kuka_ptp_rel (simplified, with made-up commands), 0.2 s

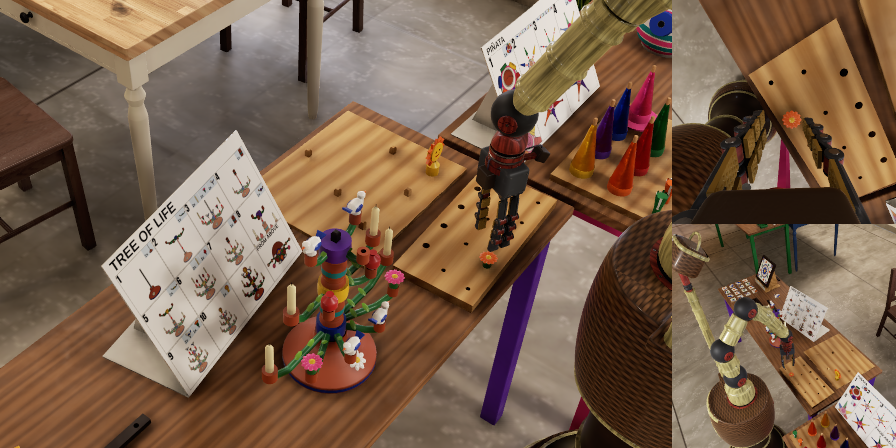R joints -21 -4 44 113 2 27 -53, 389 141 143, -1 2 -100, 95 -31 -2, 50. Torso joints 271. Base. Camera -284 1311 1387, 49 -53 -69, -71 -71 4

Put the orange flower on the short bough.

PTP_REL {A1 2.49, A2 2.77, A3 2.17, A4 -1.07, A5 -0.04, A6 -3.38, A7 -1.17}
